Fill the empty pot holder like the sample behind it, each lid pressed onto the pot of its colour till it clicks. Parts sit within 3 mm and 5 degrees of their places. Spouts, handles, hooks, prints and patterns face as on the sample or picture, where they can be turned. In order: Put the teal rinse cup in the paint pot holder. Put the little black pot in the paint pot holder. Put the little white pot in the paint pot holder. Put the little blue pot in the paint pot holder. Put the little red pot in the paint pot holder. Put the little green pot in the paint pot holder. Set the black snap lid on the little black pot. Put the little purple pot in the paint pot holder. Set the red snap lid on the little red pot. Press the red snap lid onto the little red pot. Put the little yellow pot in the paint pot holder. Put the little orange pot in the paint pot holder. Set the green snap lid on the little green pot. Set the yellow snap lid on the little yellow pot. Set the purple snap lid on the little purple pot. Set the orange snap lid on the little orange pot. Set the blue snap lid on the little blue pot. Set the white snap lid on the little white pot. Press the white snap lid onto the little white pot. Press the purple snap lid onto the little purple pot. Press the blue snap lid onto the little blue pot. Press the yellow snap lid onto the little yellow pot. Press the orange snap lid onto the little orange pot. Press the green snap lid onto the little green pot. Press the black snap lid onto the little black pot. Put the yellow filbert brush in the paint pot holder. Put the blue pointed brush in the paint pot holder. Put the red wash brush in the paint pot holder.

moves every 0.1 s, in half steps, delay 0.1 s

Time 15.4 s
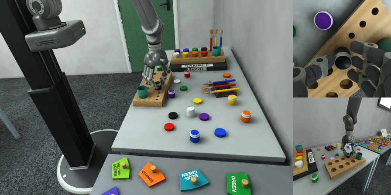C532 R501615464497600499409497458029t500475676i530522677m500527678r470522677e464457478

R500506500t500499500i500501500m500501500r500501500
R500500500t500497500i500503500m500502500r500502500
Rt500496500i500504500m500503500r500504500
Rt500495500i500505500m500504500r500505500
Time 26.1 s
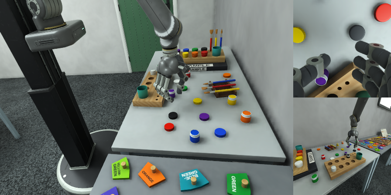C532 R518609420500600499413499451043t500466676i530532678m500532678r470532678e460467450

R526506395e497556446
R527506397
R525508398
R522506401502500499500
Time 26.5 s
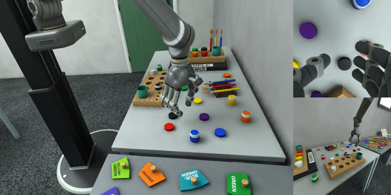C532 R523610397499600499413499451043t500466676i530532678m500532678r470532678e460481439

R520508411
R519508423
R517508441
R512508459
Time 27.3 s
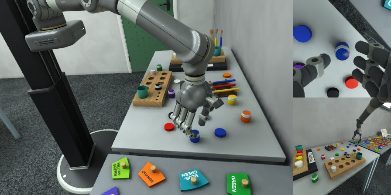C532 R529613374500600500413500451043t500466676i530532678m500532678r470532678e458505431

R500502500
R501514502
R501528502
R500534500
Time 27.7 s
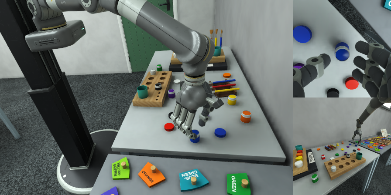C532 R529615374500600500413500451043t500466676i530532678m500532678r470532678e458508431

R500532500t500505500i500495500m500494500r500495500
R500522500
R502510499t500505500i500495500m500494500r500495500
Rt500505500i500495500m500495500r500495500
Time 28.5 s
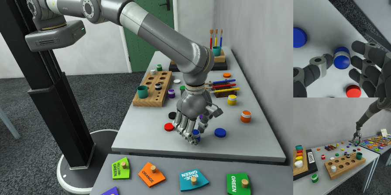C532 R529621374500600500413500451030t500472676i530525678m500526678r470525678e458514431

Ri500497499m500494498
R498496501t500506498m500493498r500498499
R498486505i500498500r500498500
R499474516
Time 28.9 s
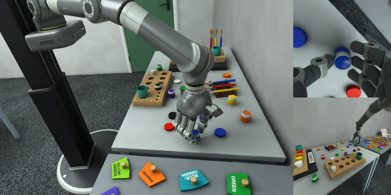C532 R529621374500600500413500451029t500474675i530522677m500526678r470522677e458511431

R495474540m500492498
R489480562
R486482579
R484482594e504408531
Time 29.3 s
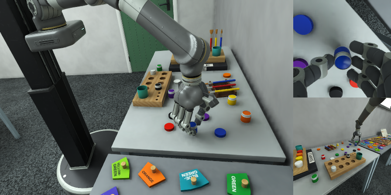C532 R527616384500600500413500451029t500474675i530521677m500527678r470521677e460491436

R482484603e503414539
R479486607
R480486609
R482488608
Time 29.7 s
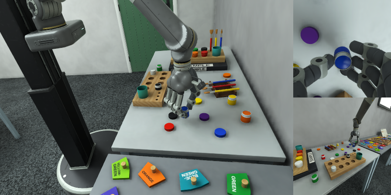C532 R523612407500600499413500451029t500474675i530521677m500527678r470521677e461473446

R481488606
R483488605
R483488605
R481488606e498462552
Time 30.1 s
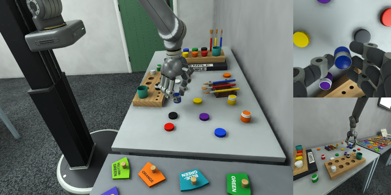C532 R519610431500600500413500451029t500474675i530521677m500527678r470521677e462463459

R480490604
R482490603
R484490607
R484492607
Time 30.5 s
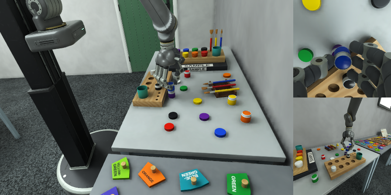C532 R515607455500600500413500451029t500474675i530521677m500527678r470521677e462456473

R481494606
R481496606
R482500603e499488558
R485504600e499494554
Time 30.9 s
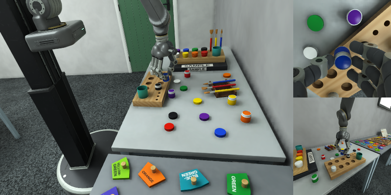C532 R511606478500600500413500451029t500474675i530521677m500527678r470521677e461452488

R487512577
R490522549
R495518522
hold
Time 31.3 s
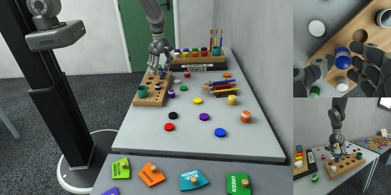C532 R508610493500600500413500451029t500474675i530521677m500527678r470521677e462453495

R500500500
hold
hold
R502504499499500503500
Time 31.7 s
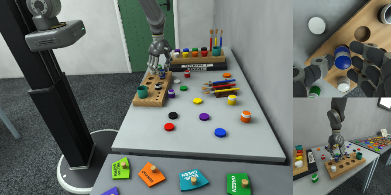C532 R508610494500600500413500451029t500474675i530521677m500527678r470521677e462453495

R503510501496500506500
R501514502496500506500
R503512501497500504500
R499516498t500505499i500499500m500491497
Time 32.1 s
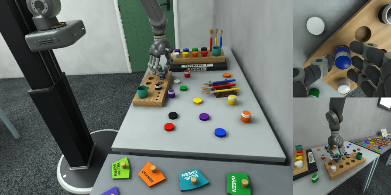C532 R509612494496600498413496451029t500474675i530521677m500527678r470521677e464457498

R500522500
R500520500t500502500m500496499
R500510500t500500499i500501500m500501500
R500502500t500499499i500503500m500502500r500502500
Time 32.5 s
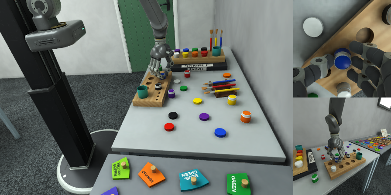C532 R509616494496600498413495451030t500474676i530521677m500527678r470521677e466460498

Rt500497500i500504500m500503500r500504500
Rt500496500i500505500m500504500r500505500
Rt500496500i500504500r500504500
Ri500505501m500501500r500505501
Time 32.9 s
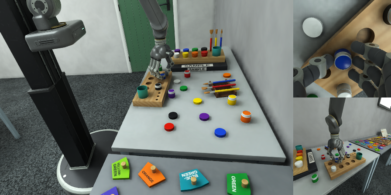C532 R509617494496600498413495451037t500471675i530525677m500531679r470525677e466460498

R500490500t500498501
R500476500t500498501i500503501r500503501
R510464502t500497500i500504500m500501499r500504500
R528458507t500498500r500503500
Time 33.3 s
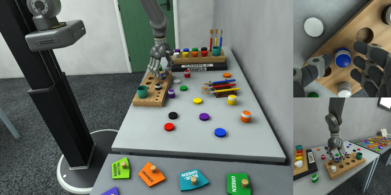C532 R509613494496600498413495451040t500468676i530529678m500531679r470529678e464457498

R553468515502504499500m500501500
R576488522501506497500
R591502524501506497500
R593510525503506496500e529554504
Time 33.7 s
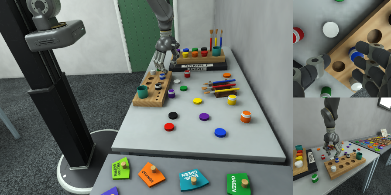C532 R522608498497600498412497453043t500466676i530532678m500532678r470532678e466461501

R591514524503506496500e528560502
R585516522502506495500e527562505
R568518519
R544518513501504497500
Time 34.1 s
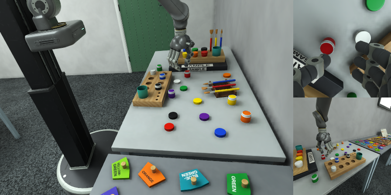C532 R542611503499600500410499457042t500466676i530532678m500532678r470532678e472474502

R522512505
R509504500
hold
hold
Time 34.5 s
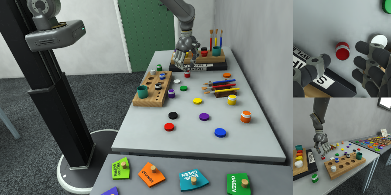C532 R547613504500600500409500459042t500466676i530532678m500532678r470532678e473478503

R498502501
R500514500
R500526500
R500532500
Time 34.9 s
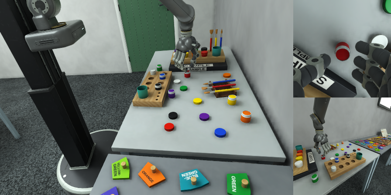C532 R546615504500600500409500459042t500466676i530532678m500532678r470532678e474480503

R500532500t500504500i500496500m500495500r500496500
R500522500r500495500
R500512500t500504500i500496500m500495500r500495500
Rt500504500i500496500m500495500r500495500
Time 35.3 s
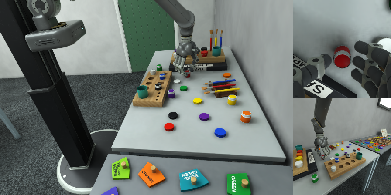C532 R547621504500600500409500459036t500469676i530529678m500528678r470528678e475484503

Rt500504500i500496500m500495500r500495500
Rt500504500i500496500
Rt500501500i500501500m500499499r500500499
Rt500504499i500500499m500497499r500500499
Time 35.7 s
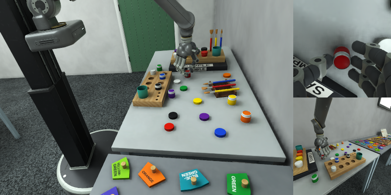C532 R546621504500600500409500459030t500472676i530525678m500526679r470523678e475484503

Rt500507497i500499499m500496498r500499499
R500498500t500506498
R499484498t500506498i500498500m500494498r500497500
R495466498i500498500m500493498
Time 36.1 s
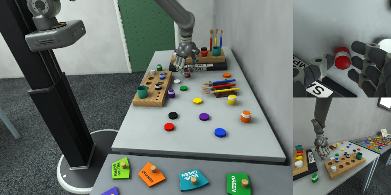C532 R546621504500600500409500459029t500474675i530524677m500527678r470523677e474483503

R480450490499502498500
R462440480500504500500m500492498
R440446466500508500500
R427462457500512500500e469424477
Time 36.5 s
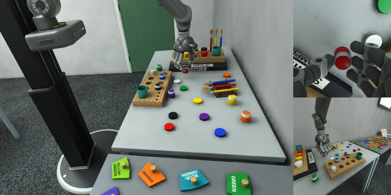C532 R540610501501600500408501461029t500474675i530523677m500526678r470520677e469468501

R416476453501514502500e471434472
R414482452499514503500e472442473
R414490452499514503500e473452475
R414494452501514502500
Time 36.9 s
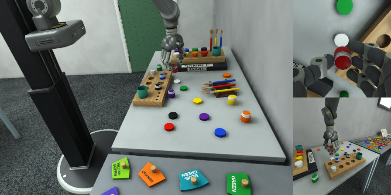C532 R522604490501600500404501471029t500474675i530523677m500526678r470520677e463454495

R415498451501516502500
R414500450498516501500
R414502452498514501500
R414504454501512502500
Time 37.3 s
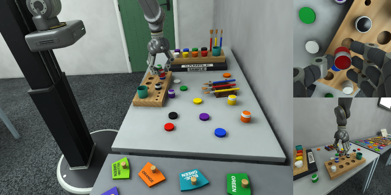C532 R503604479501600500402501482029t500474675i530523677m500526678r470520677e457446489

R419512454501512502500
R428520459501512502500
R452524474499508503500
R474524488
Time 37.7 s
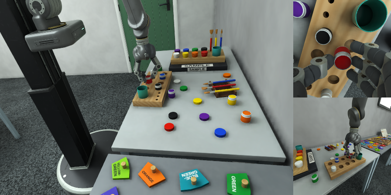C532 R486607470500600500400500491029t500474675i530523677m500526678r470520677e456445480

R491516495
hold
R500500500
hold
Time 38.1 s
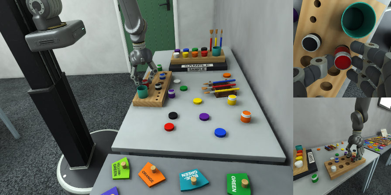C532 R484610469500600500400500492029t500474675i530523677m500526678r470520677e457447480

hold
R502506499501500502500
R503512501501500506500
R501514502
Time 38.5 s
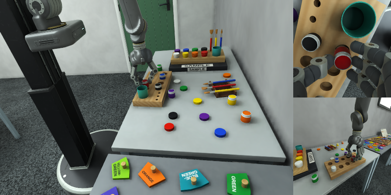C532 R484611469498600500400498492029t500474675i530523677m500526678r470520677e458448480

R501514502
R498518501
R500522500t500504499m500494499
R502518499t500501500m500498500
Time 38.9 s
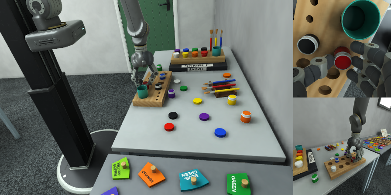C532 R484615469497600500400497492029t500474675i530523677m500526678r470520677e461452480

Rt500499500i500501500m500501500r500501500
R500500500t500498500i500503500m500502500r500503500
Rt500496500i500504500m500503500r500504500
Rt500496500i500504500m500503500r500504500
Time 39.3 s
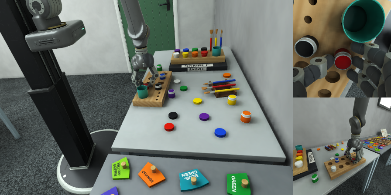C532 R484617469497600500400497492032t500473675i530524677m500528679r470522677e461453480

Ri500503500r500504500
R500496500i500503500r500505500
R500482500t500498501i500503501r500505501
R503466501t500497501i500504501m500501500r500505501e481472502
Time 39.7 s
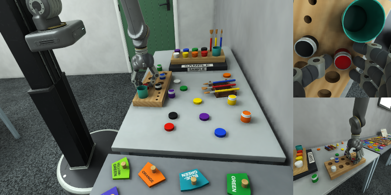C532 R484616469497600500400497492038t500469675i530528677m500531679r470527677e460451480

R513454509500490500500r500504501
R526454519500480500500t500498500
R540470528500472500500
R548488533500466500500t500499500
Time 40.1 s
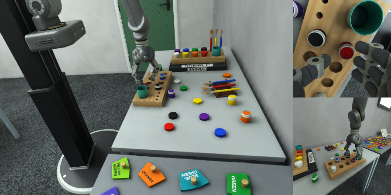C532 R488607472497600500402497481042t500467676i530531678m500532679r470531678e456445484

R552500535500462500500
R551504538500462500500
R548504541502464499500
R545504543502464499500
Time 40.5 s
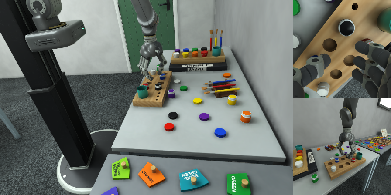C532 R500606480497600499411497454042t500466676i530531678m500532679r470532678e459449488

R541504545502464499500
R540504548501464497500e510516513
R535504552499464498500e509516515
R530504554500464500500e508514518
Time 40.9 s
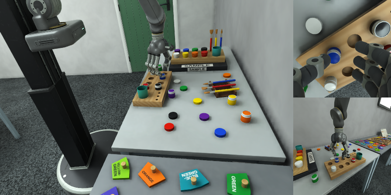C532 R509608491498600499427498431042t500466676i530531678m500532679r470532678e462453492

R524504557502464499500
R517506560502462499500
R511504561502464499500
R508504560501464497500
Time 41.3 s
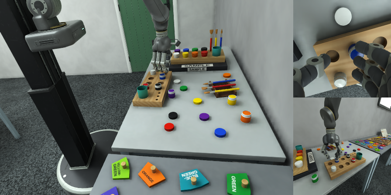C532 R513609504498600499450498413042t500466676i530531678m500532679r470532678e463455497

R502504561501464497500
R496504562500464500500
R491504562500464500500
R487504561502464499500
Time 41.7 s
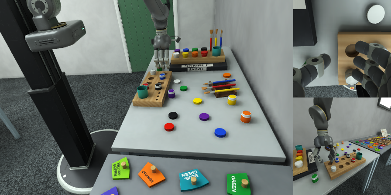C532 R513609518499600499476499403042t500466676i530531678m500532679r470532678e463457503

R484504560502464499500
R481504558502464499500
R479504559500464500500e499502521
R477506555500464500500
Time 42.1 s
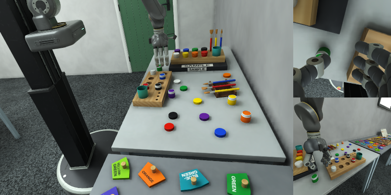C532 R510611531500600500505500400042t500466676i530531678m500532679r470532678e463457509

R482512546502470499500
R487514533502480499500
R493508519500490500500
hold
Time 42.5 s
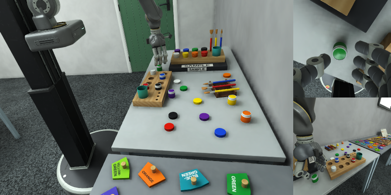C532 R506613540500600500524500403042t500466676i530531678m500532679r470532678e463459513

R500500500
hold
R500500500500498500500
R500502500500490500500
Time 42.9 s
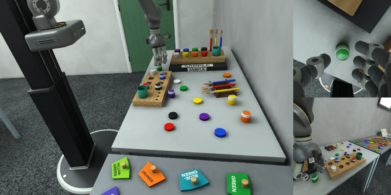C532 R506613540500600500525500403042t500466676i530531678m500532679r470532678e463459513

R500504500500484500500
R499514498500488500500
R499524498
R500530500
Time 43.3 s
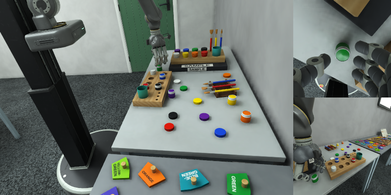C532 R506615540500600500533500406042t500466676i530531678m500532679r470532678e464462513

R500530500t500504500i500496500m500494499r500495500
R500522500t500505500
R500512500t500505500i500495500m500494500r500495500
Rt500505500i500495500m500495500r500495500
